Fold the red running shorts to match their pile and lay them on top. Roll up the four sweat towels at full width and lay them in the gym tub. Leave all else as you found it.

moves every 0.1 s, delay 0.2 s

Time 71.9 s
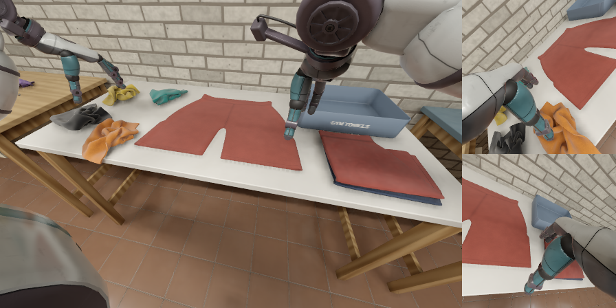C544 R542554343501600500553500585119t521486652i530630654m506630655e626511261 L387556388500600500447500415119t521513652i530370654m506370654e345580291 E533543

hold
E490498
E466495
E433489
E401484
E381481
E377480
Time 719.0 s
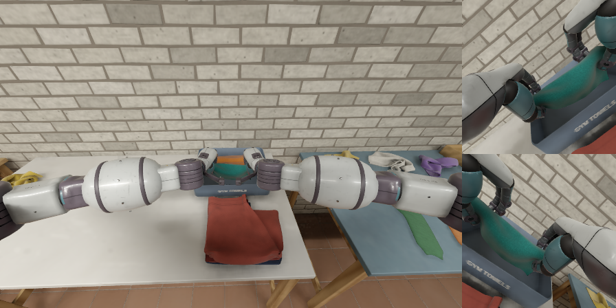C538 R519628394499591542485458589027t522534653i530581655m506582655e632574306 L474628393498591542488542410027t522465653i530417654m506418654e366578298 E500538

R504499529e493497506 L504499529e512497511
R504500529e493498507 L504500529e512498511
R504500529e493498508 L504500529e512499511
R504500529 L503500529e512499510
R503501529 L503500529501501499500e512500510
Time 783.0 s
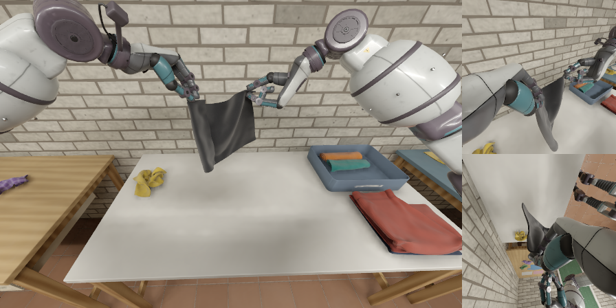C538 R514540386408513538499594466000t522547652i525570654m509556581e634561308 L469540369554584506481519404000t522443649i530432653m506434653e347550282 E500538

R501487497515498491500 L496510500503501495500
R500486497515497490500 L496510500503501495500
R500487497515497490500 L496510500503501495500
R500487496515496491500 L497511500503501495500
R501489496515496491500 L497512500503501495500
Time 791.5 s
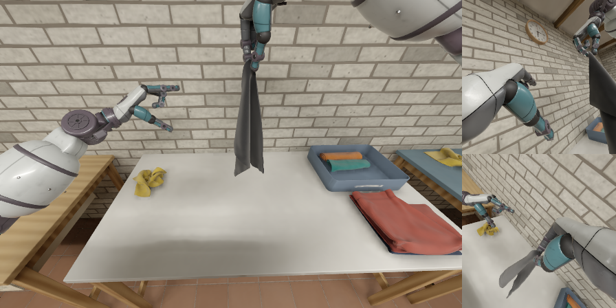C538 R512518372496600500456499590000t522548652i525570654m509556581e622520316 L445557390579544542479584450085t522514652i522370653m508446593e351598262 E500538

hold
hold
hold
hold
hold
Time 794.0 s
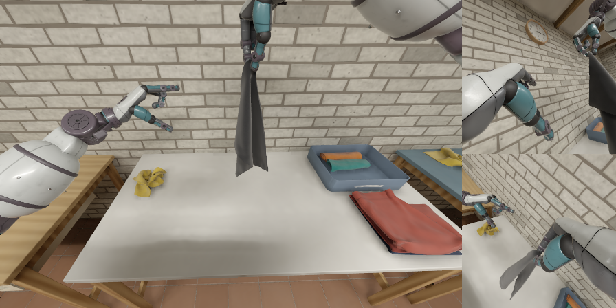C538 R512518372496600500456499590000t522548652i525570654m509556581e622520316 L445557390579544542479584450085t522514652i522370653m508446593e351598262 E500538

hold
hold
hold
hold
hold
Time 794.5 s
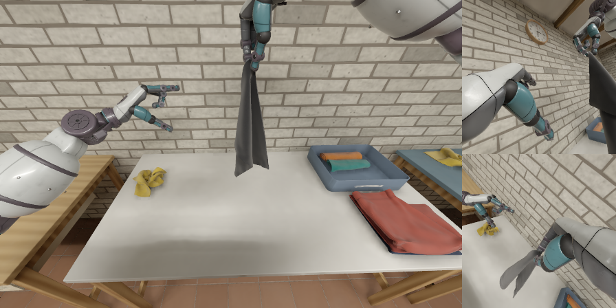C538 R512518372496600500456499590000t522548652i525570654m509556581e622520316 L445557390579544542479584450085t522514652i522370653m508446593e351598262 E500538

hold
hold
hold
hold
hold
hold
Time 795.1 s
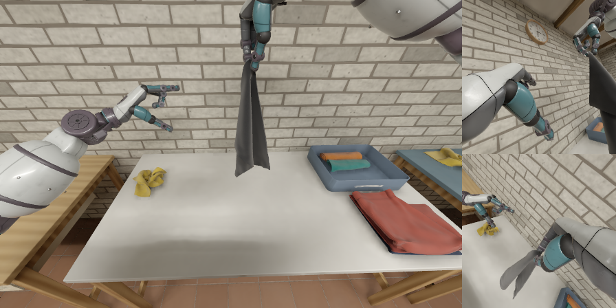C538 R512518372496600500456499590000t522548652i525570654m509556581e622520316 L445557390579544542479584450085t522514652i522370653m508446593e351598262 E500538

hold
hold
hold
hold
hold
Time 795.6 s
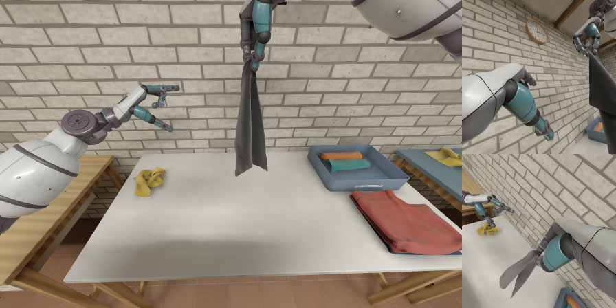C538 R512518372496600500456499590000t522548652i525570654m509556581e622520316 L445557390579544542479584450085t522514652i522370653m508446593e351598262 E500538

hold
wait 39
L498499506502498499500t500499500i500501500
R500499500500498500500 L495498514504495498500t500497501i500502501
R500500501500497500500 L491499522505491497500t500496501i500504501
R500500501500496500500 L488498529506487496500t499495501i499506501e510512506
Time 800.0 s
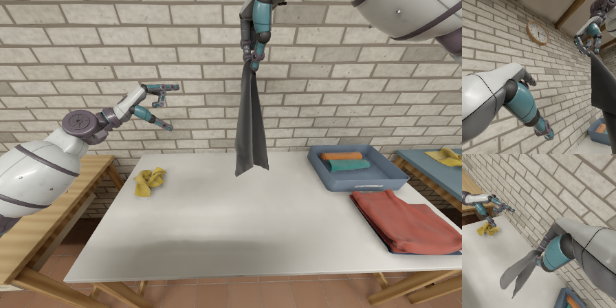C538 R512518372496600500456499590000t522548652i525570654m509556581e622520317 L444557392579543545481585452084t522513652i522371653m508446593e351599262 E500538

R500500500500494500500e502500498 L484499536508483496500t499495501i499507502m500500499e513513508
R500499500500494500500 L479501541510480496500t500490502i500511502m500500497e516515510
R500499500501494500500 L476503541510478497500t500498500i500504500m500500499e515514510
R499501500500493500500 L475508540509476499500t500497499i500502499m500500501
R499499500500493500500 L473509538509475501500i500500499
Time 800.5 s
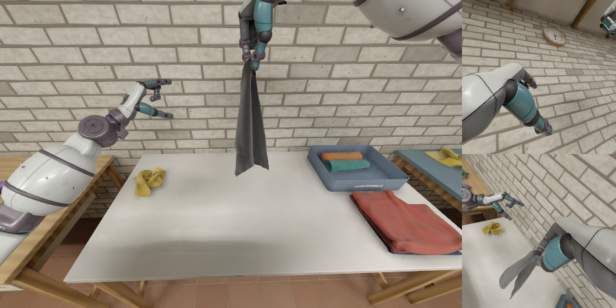C538 R512518372496600500447498585000t522548652i525570654m509556581e622521316 L435556411565530570499592462069t521504654i521383656m508446592e358606267 E500538

R500499500500493501500 L472510535508474502500t500497500i500504500e504496510
R500500499500493501500 L472513531507473504500t500495500i500505500
R500499499500494500500 L471514527507472506500t500492500i500506500
R500500500501494500500 L473517524506472507500t500491500
R500500501501493500500 L474519521505472509500t500490500i500506500
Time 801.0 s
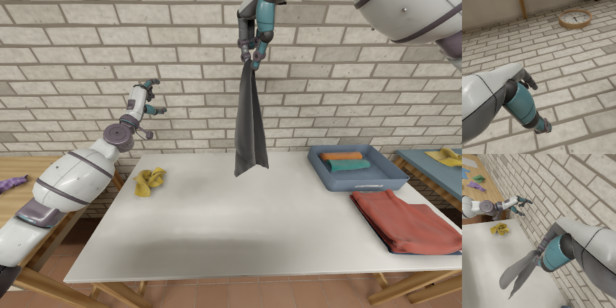C538 R512518372496600500437498577000t522548652i525570654m509556581e623523316 L418561431525519595509597478062t521499653i521387655m508446593e363608272 E500538

R500500501500494500500 L478517516505471512500t500489500i500507500
R500500500500495500500 L482514511506471514500t500490500i500510500
R500500499500496500500 L487509504507473516500t500492500i500510500
R500499499500496500500 L493502499507476517500m500500498
R500499499500497500500 L499497495507479517500t500502500i500501500m501500500
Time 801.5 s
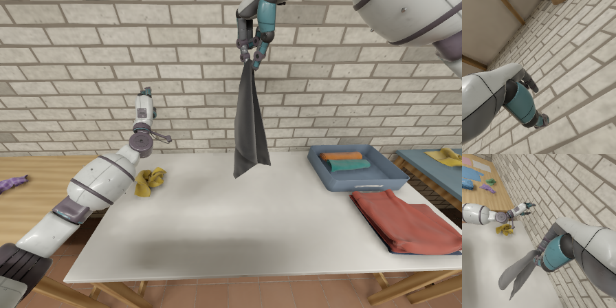C538 R512518372496600500429497570000t522548652i525570654m509556581e622525317 L403569439473508596497600491042t521484653i521398655m508446593e372613280 E500538

L502495493507481517500t500500499i500502500m500500501
R500500500500499500500 L505493491507483517500t500497500i500505500m500500501
L509491490508485517500t500494500
L512490488508486517500i500505500
L515490488508486517500t500496500i501505500
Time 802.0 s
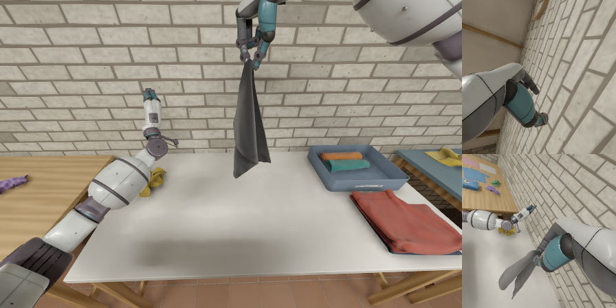C538 R512517372496600500426497567000t522548652i525570654m509556581e622525317 L402565435443482580467594497035t521481653i522405655m509446593e380616284 E500538

L518490487509487517500t500497500i501505500
L520490486509487517500t500496500i500505500e504496508
L522491486509488516500t500496500i500504500
L524491485510489516500t500496500i500504500
R500500500 L527493484510490517500t500496500
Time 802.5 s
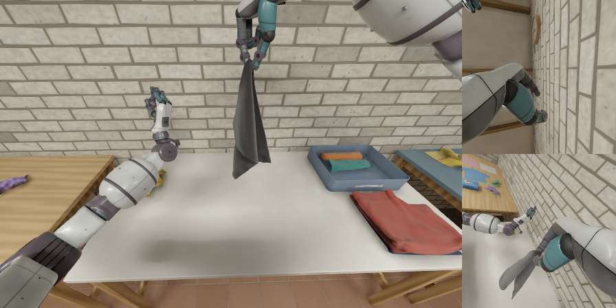C538 R512517372496600500426497567000t522548652i525570654m509556581e622525317 L411558427436452559439579498025t521475653i522413655m509446593e383616288 E500538

L528494485510490517500t500496500i500504500
L530496485510490516500t500496500e503495507
L532497484510491516500t500496500i500503500e502494507
L534499484510491517500i500504499e502495507
L535501484511492517500t501491498i502511498m500500497e503495507
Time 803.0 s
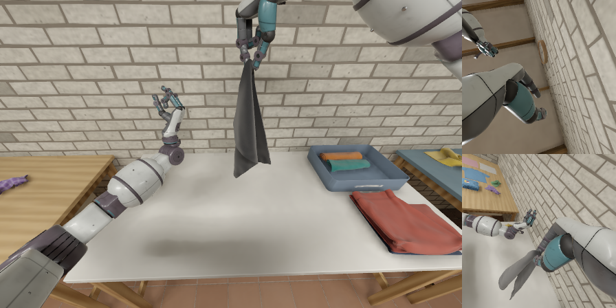C538 R512517372496600500426497567000t522548652i525570654m509556581e622525317 L429554417447422534416555496016t521468653i523418655m509446593e386614292 E500538

L536503485511492517500t500499500i500499500m500500499e503495507
L536503485511492516500t500498500i500500501e503494507
L537507485511493516500t499502501i499494501m500500502e503494507
L538510485511494517500e502494506
L538512485511494517500e502494506
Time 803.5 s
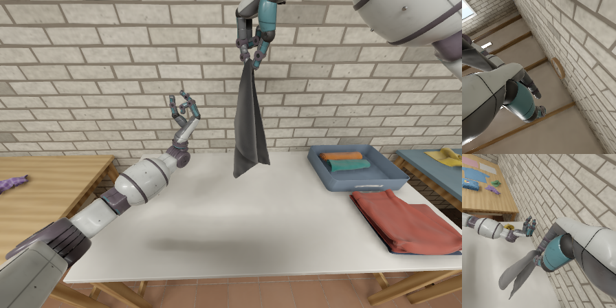C538 R512517371496600500426497567000t522548652i525570654m509556581e622525317 L448555409468406513405531491011t522464653i523421655m509446592e387612295 E500538

L539514485511494517500e502493507
L539516486511495517500
L538518487511495517500
L538521487511496517500
L537523488511496517500e502491508
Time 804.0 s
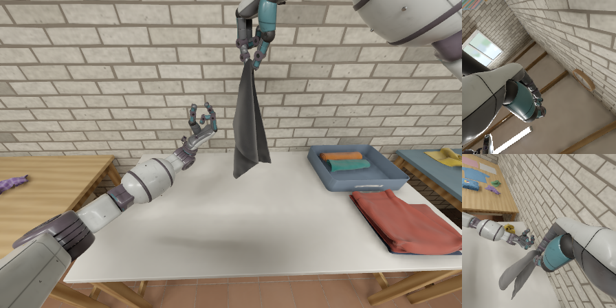C538 R512517372496600500426497567000t522548652i525570654m509556581e622525317 L471562400499400492401502484012t521465653i523419655m509446593e389609299 E500538

L532522490510496515500e501490508
L527520492509497514500
L522519493508498512500
L518515494506499509500
L513511496504499507500
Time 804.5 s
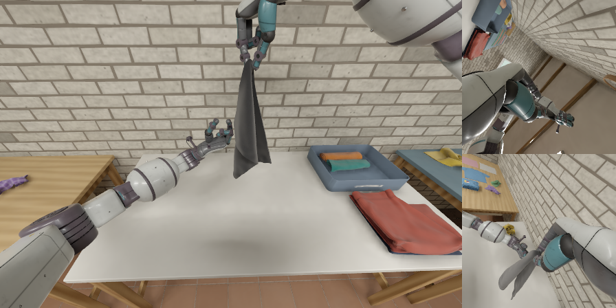C538 R512518372496600500426497567000t522548652i525570654m509556581e622525317 L490574394527407475405479476012t521465653i523419655m509446593e391606303 E500538

L509508497503499506500
L505504498
hold
L500500500
hold
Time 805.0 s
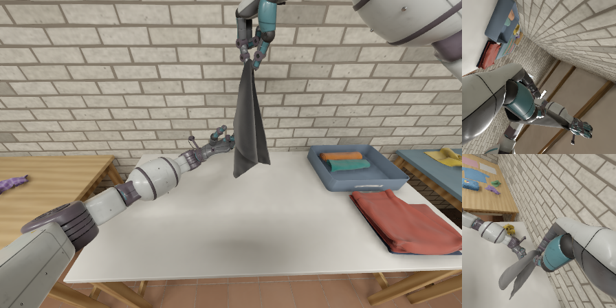C538 R512518372496600500426497567000t522548652i525570654m509556581e622525317 L496579392536412470408471474012t521465653i523419655m509446593e391605304 E500538

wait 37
L501500498
L503499496
L505497494
L505497492
L506497491
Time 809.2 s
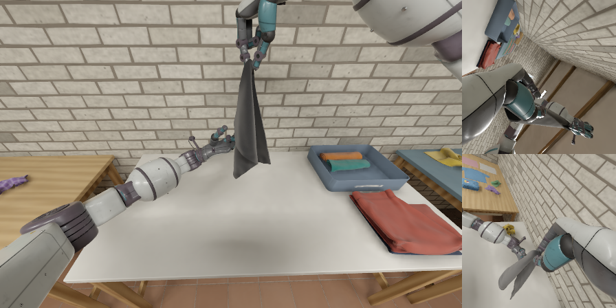C538 R512518372496600500426497567000t522548652i525570654m509556581e622525317 L497579391536412470408471474012t521465653i523419655m509446593e391605304 E500538

L506497491
L505497493
L503499495
L502499498
hold
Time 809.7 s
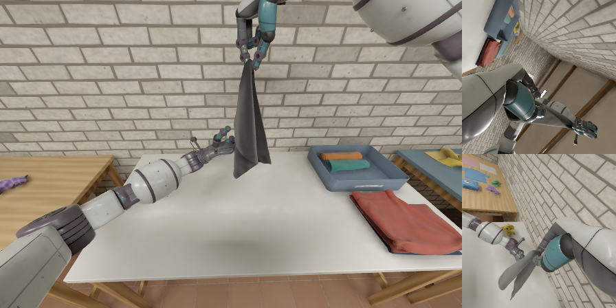C538 R512518372496600500426497567000t522548652i525570654m509556581e622525317 L499577387536412471408471474012t521465653i523419655m509446593e390606302 E500538

hold
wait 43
L501499498
L502498497
R500500500 L503496496e497497501
L503495495
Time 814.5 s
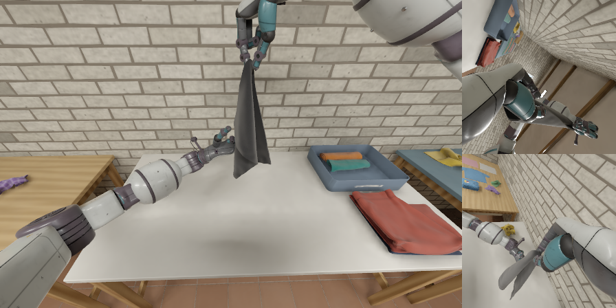C538 R512518372496600500426497567000t522548652i525570654m509556581e622525317 L500577387536412470408471474012t521465653i523419655m509446593e389606302 E500538

L504493493
L505492492
L505493493
L504495494
L503496495
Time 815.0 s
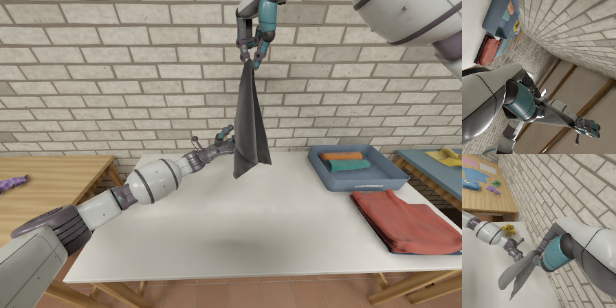C538 R512517372496600500426497567000t522548652i525570654m509556581e622525317 L502573383536412470408471474012t521465653i523419655m509446593e388605301 E500538

L502497497
hold
hold
hold
hold
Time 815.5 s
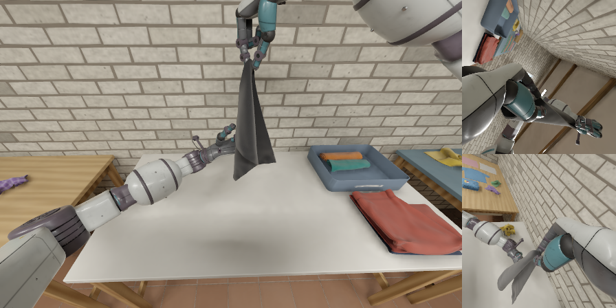C538 R512517372496600500426497567000t522548652i525570654m509556581e622525317 L504572381536412471408471474012t521465653i523419655m509446593e387605301 E500538

hold
hold
hold
hold
hold
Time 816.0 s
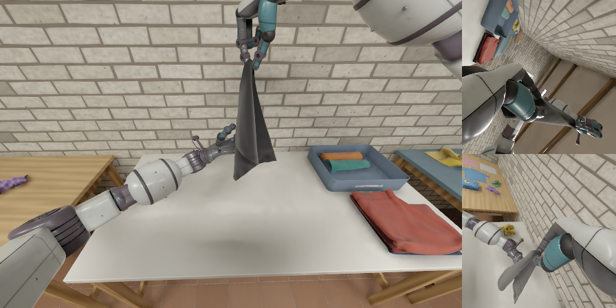C538 R512517372496600500426497567000t522548652i525570654m509556581e622525317 L504572381536412470408471474012t521465653i523419655m509446593e387605301 E500538

hold
hold
hold
hold
hold
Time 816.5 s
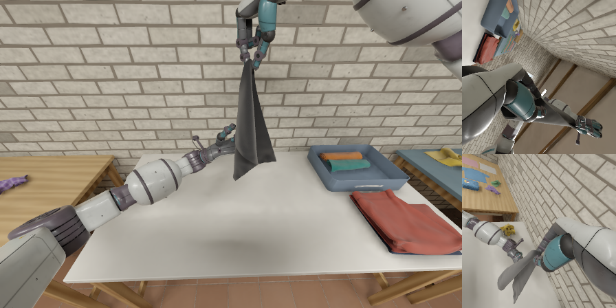C538 R512517372496600500426497567000t522548652i525570654m509556581e622525317 L504572381536412470408471474012t521465653i523419655m509446593e387605301 E500538

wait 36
Lt500497500i500503500
Li500502500m500500499
Lt501493499i501505499m500500496
Lt500499500i500501500m499500500
Lt500498500i500502500m500500501
Lt500501500i500498500
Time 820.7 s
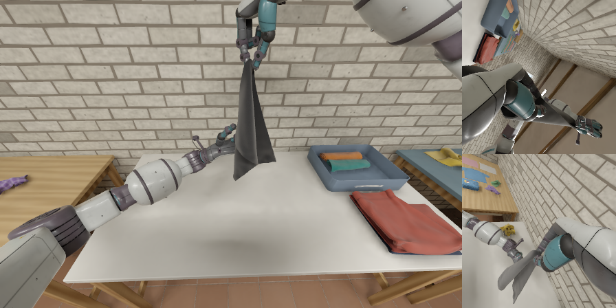C538 R512517372496600500426497567000t522548652i525570654m509556581e622525317 L504572381536412470408471474008t521462653i523421655m509445592e387605301 E500538

Lt500497500i500502500
Lt500499500i500501500
Lt500496499i500504499m500500498
Lt500499500i500501500m500500501
Lt500501500m500500501
Lt500499500i500501500m500501500
Lt500495499i501504499m500501496
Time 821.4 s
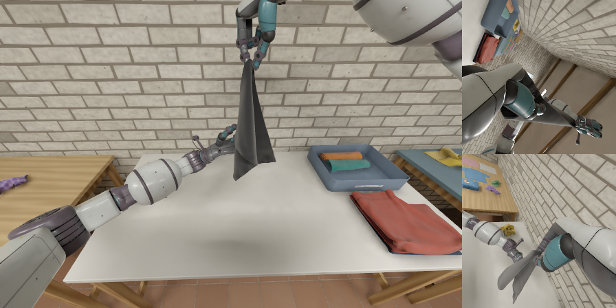C538 R512517372496600500426497567000t522548652i525570654m509556581e622525317 L504572381536412470408471474002t522458653i524424654m509446592e387605301 E500538

Lt500495499
Lt500502501i500498501m500499501
Lm500499503
Lt500499500i499500500m500499502
Lt500494499i500505499m500500496
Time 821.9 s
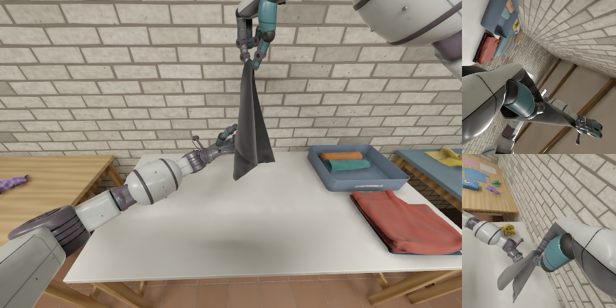C538 R512517372496600500426497567000t522548652i525570654m509556581e622525317 L504572381536412470408471474000t522455652i524427654m509446590e387605301 E500538

hold
Lt500496499
Lt500497499i500502499m500500496
Li500503499m500500496
Lm500500496
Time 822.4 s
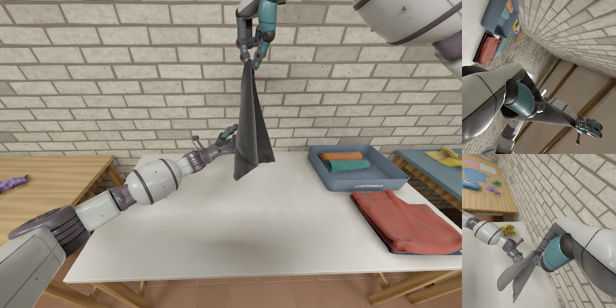C538 R512517372496600500426497567000t522548652i525570654m509556581e622525317 L504572381536412470408471474000t522453652i524429654m509446588e387605301 E500538

Lm500500496
hold
Lm500499498
hold
hold
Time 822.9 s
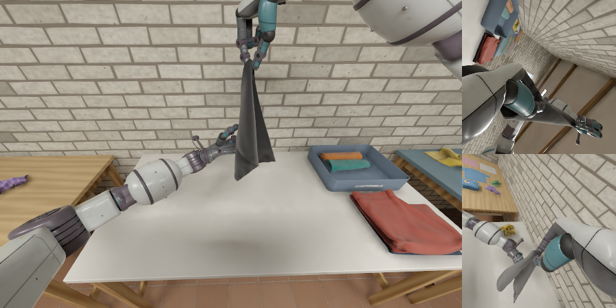C538 R512517372496600500426497567000t522548652i525570654m509556581e622525317 L504572381536412470408471474000t522452652i524429654m509445582e387605301 E500538

hold
hold
hold
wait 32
L499499501501499500500
R500501500500501501500 L498498502502499501500
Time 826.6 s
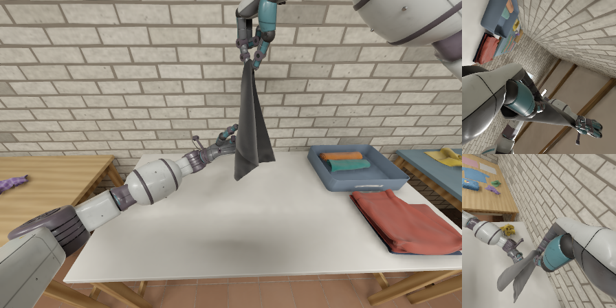C538 R512517372496600500426497567000t522548652i525570654m509556581e622525317 L504572381536412470408471474000t522452652i524429654m509444581e387605301 E500538

R501503500 L497499502502498501500
R502504500500502502500 L497500501502497502500
R503505500499503504500 L496501500503496503500
R504505501499503505500 L494499500504496503500
R505506501500503505500 L493500501505495504500
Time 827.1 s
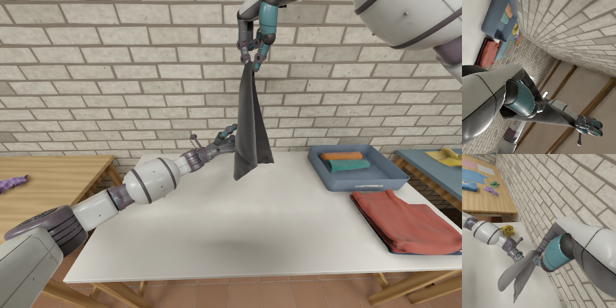C538 R512519372494600500428496569000t522548652i525570654m509556581e623527317 L503571382540414469410470469000t522452652i524429654m509444581e386604300 E500538

R506506501500504505500 L492501501506494504500
R506507501500505506500 L491501501506493505500
R506508501499505507500 L490501501507492506500e485491494
R507509502499505507500 L489500501507492506500e484489494
R507510502499506508500 L489501501508492506500
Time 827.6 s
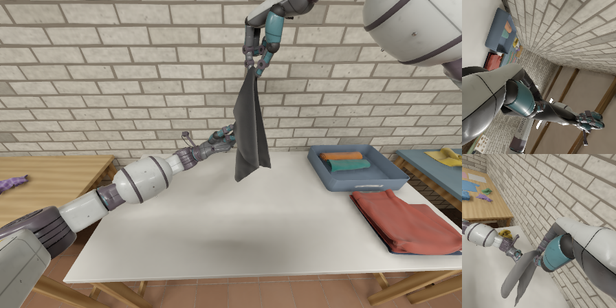C538 R514522372484599500434489574000t521548652i525570654m509556581e629532313 L499572382550421466417466456000t522452652i524429654m509444581e381602298 E500538

R508512502499506508500 L489502501508491507500
R508512502498506509500 L489500500509490507500
R508512502498507509500 L488500500509490508500
R508513502498507509500 L488501500509491509500
R507514502498507510500 L487499500509491509500
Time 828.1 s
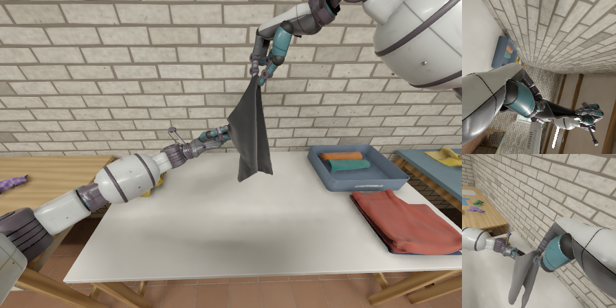C538 R518528374469595500445482582000t521548652i525570654m509556581e636540307 L493573382566434464430465438000t522452652i524429654m509444581e372598293 E500538

R508514503498507510500 L487499500510490509500e485497486
R508515502497507510500e515513482 L488499500510490509500e487502484
R508516502497507510500 L488499500510490510500e487500485
R507516502497507511500 L488497499510491510500e487496486
R506517503497507511500 L488498499509491510500e486494486
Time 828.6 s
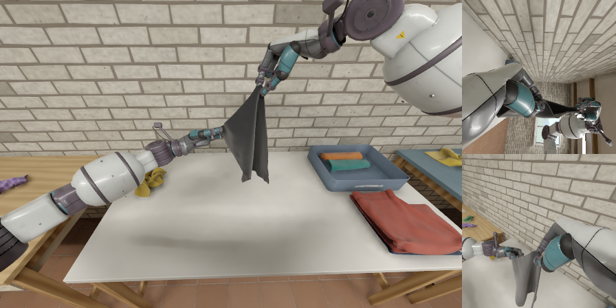C538 R521535375452588500460478589000t521548652i525569654m509556581e644548299 L487574382582453468449466421000t522452652i524429654m509444581e364595286 E500538

R506517503496507511500 L489496499509491510500e485488488
R506518503496506510500 L491498499509492510500
R504511502498504506500 L494498499506495506500
hold
hold
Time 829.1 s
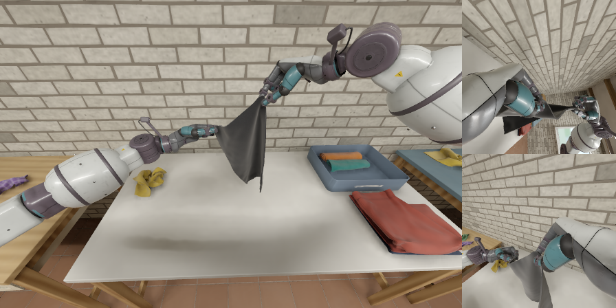C538 R524544377437578502475478594000t521548652i525569654m509556581e651556291 L482573383594474476469473409000t522452652i524429654m509444581e357590280 E500538

hold
hold
hold
R502507501498502504500 L497499500503496506500
R504515503496504509500 L493497499506493511500
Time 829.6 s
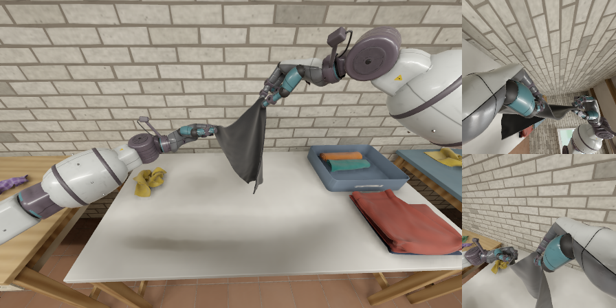C538 R524544377436577502476478595000t521548652i525569654m509556581e651556289 L482573382594475476469473409000t522452652i524429654m509444581e356589279 E500538

R505519503496505511500 L492495498508492512500
R505519503496506510500 L493496498508493512500
R504518503495506510500 L493496498508494511500
R503517503495505510500 L493496499508494511500
R502518503496504510500 L494497499507494511500
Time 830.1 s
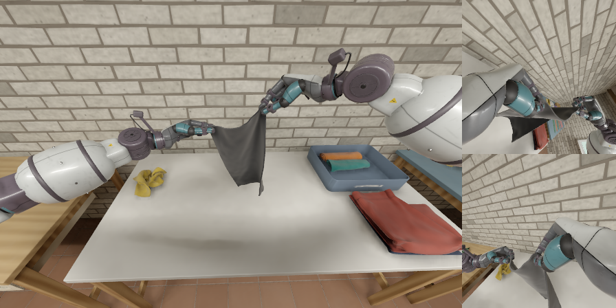C538 R525553379424565502488483598000t521548652i525569654m509556581e654563283 L478572382599497487486481403000t522452652i524429654m509444581e348574276 E500538

R503516503496504509500 L494495499506494511500
R503514502496504508500 L496497498505496510500
R502512502497503507500 L497497498504497509500
R500511501497503505500 L497498499503497508500
R500509502497502504500 L497497500503497506500
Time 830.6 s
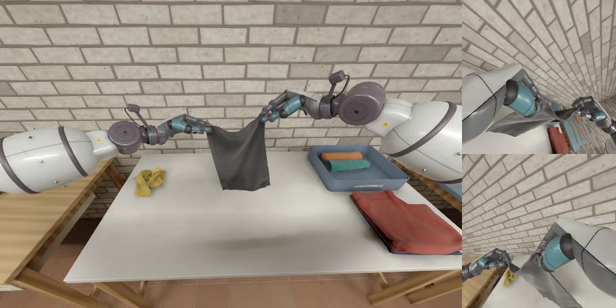C538 R526560380416554503497489599000t521548652i525569654m509556581e656567279 L476572382599515496497489401000t522452652i524429654m509444581e344558275 E500538

R500508501498502504500 L498498500502498506500
R501508501498502504500 L498499499502498506500
R501507501498502504500 L500497499502498505500
R502508502498501504500 L500498499502498505500
R501509501498501504500e501502497 L498498500502498506500
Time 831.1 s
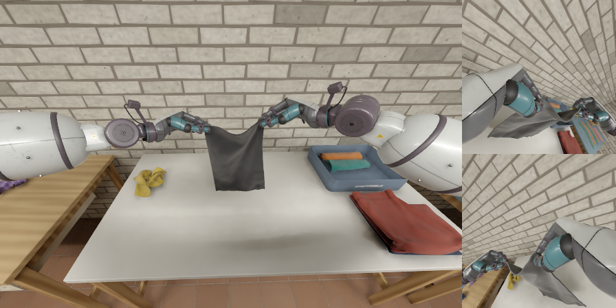C538 R526564381412547504501494600000t521548652i525569654m509556581e657570277 L475571381597525502503494400000t522452652i524429654m509444581e344538276 E500538

R501508502498502504500e502501497 L496498500502498507500
R501507501498502504500 L496498499502498507500
R501507501498501504500 L497498500502499505500
R501506501498501503500 L498498500501499504500
R501505501499501502500 L497501500500499503500
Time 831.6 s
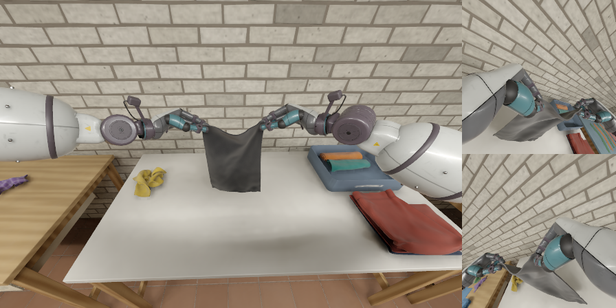C538 R527568381408539505504498600000t521548652i525569654m509556581e657572275 L473569381594535507508499400000t522452652i524429654m509444581e349512277 E500538

R502502500 L498498500
R501502500499500501500 L499500500500500501500
R500500500
hold
hold
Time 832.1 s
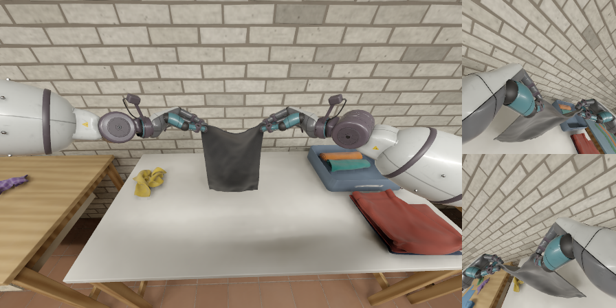C538 R527569382407537505505500600000t521548652i525569654m509556581e658573274 L472569381592538508508500400000t522452652i524429654m509444581e350508277 E500538

L500500500
hold
hold
hold
hold
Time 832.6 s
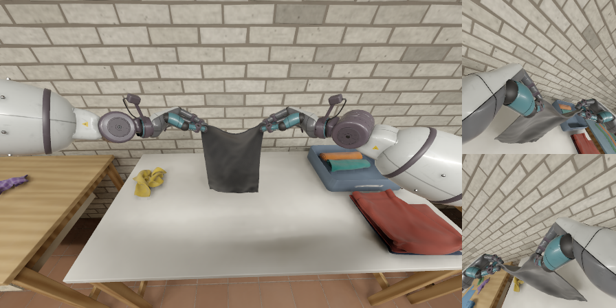C538 R527569382407537505505500600000t521548652i525569654m509556581e658573274 L472569381592538508508500400000t522452652i524429654m509444581e351507277 E500538

hold
hold
hold
hold
hold
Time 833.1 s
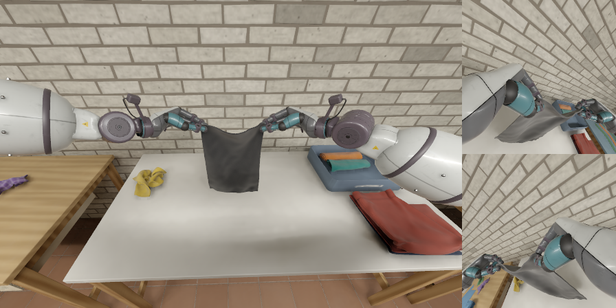C538 R527569382407537505505500600000t521548652i525569654m509556581e658573274 L472569381592538508508500400000t522452652i524429654m509444581e351507277 E500538

hold
hold
hold
hold
hold
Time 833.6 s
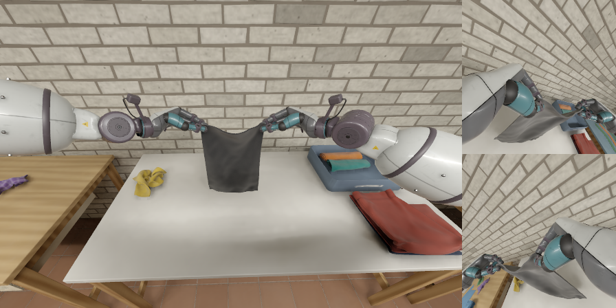C538 R527569382407537505505500600000t521548652i525569654m509556581e658573274 L472569381592538508508500400000t522452652i524429654m509444581e351507277 E500538

hold
hold
hold
hold
hold
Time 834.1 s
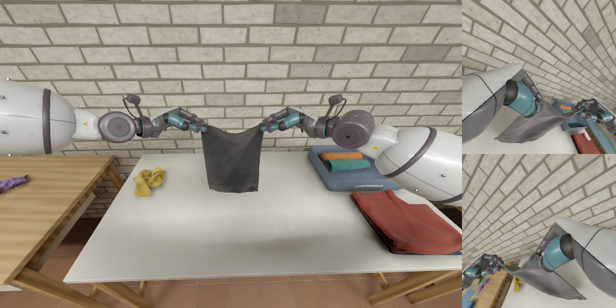C538 R527569382407537505505500600000t521548652i525569654m509556581e658573274 L472569381592538508508500400000t522452652i524429654m509444581e351507277 E500538

hold
hold
R500500500493502500500 L499500500493499500500
R500500500485503500500 L499500500485498499500
R501499501480504501500 L499500501480497499500
R501502501478504502500 L498502501478496499500
